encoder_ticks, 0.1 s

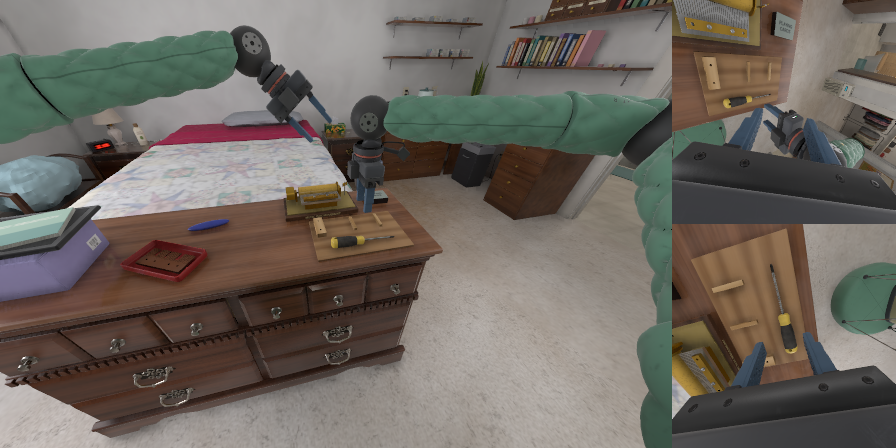R joints 110 45 -99 117 104 -88 -26, 661 -136 155, 1 0 -100, -99 -12 0, 52. L joints 110 37 -90 98 128 -62 59, 761 -23 324, 0 -67 -74, 0 -74 67, 58. Torso joints 449. Base. Head -6 35. Camera 143 -9 461, 81 -8 -58, -10 -100 0
3299,2555,924,3378,3236,1042,1754,52,3300,2466,1020,3161,3507,1342,2718,58,449,0,0,2048,1984,2452

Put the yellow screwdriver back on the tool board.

done
